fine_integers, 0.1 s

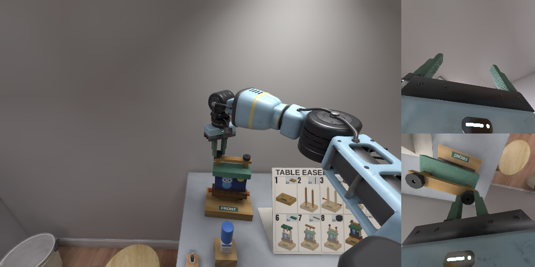R 599 -331 280, 0 0 -100, 1 100 0, 27. L 579 284 776, 93 -37 -4, 26 70 -66, 110. Base. Camera 119 -37 655, 81 -36 -46, -41 -91 0
59888,-33096,28006,218,31404,34,2686,57925,28413,77627,-2882,16500,-8511,11000,0,0,0

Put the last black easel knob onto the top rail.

59888,-33082,27796,216,31398,39,0,57945,28394,77660,-2880,16498,-8511,11000,-2,-1,0
